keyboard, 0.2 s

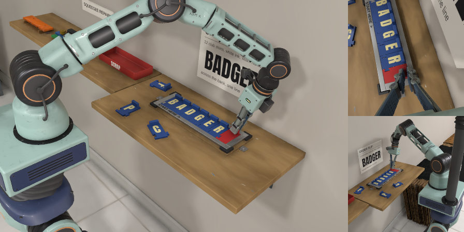R 248 712 1001, -23 95 23, 72 0 69, 9. Base. Camera 752, 3 56 83, 100 -6 0

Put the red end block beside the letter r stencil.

> z17
